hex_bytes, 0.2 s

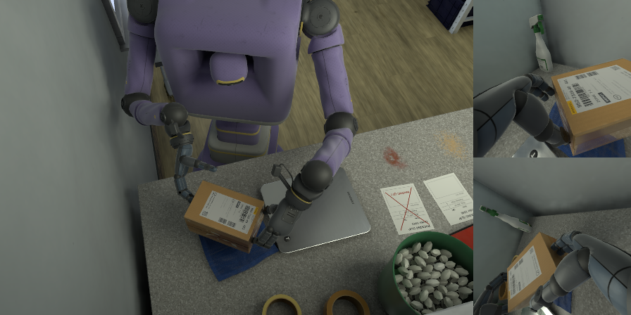R -122 849 439, 78 18 -60, -58 59 -56, 83, tips 17 -11 104, 26 93 107, 7 93 107. L 34 881 331, -47 87 14, 28 0 96, 69, tips 16 1 105, 26 -83 106, 7 -83 106. Camera 1001, -3 85 52, 100 4 0

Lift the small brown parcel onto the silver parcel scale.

7666D394888978C7D81CF80080080080080080080080080066C941720856808765327800800800800800800800800800
